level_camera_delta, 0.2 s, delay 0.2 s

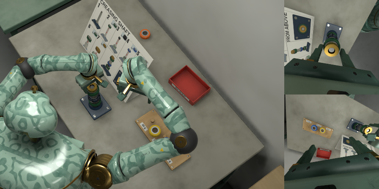R -1 1399 672, 0 100 0, -94 0 35, 110. L -189 1565 792, 0 100 2, -79 1 -61, 56. Base. Camera 1760, 2 90 43, 100 -2 0

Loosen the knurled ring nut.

R500500500 L500500500500508500500 B500500500
